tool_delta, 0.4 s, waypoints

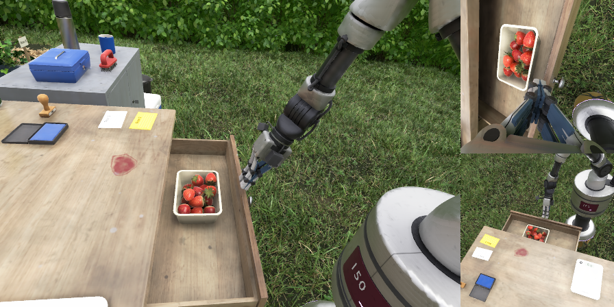R 101 481 529, -42 91 -5, 90 42 9, 0. Camera 626, 7 59 80, 99 -11 0

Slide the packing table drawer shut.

R506563490531501500500
